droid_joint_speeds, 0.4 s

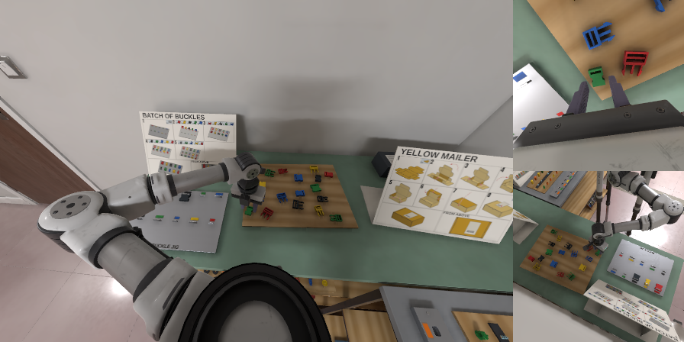R joints -68 93 98 130 93 82 -43, 603 19 47, 0 0 -100, -34 -94 0, 37. Torso joints 631. Base. Camera 250 -2 623, 69 -1 -73, -2 -100 0

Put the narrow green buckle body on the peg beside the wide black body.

[0.02, -0.06, 0.12, -0.03, 0.11, -0.06, 0.00, 1.00, 0.000, 0.000, 0.000, 0.000]
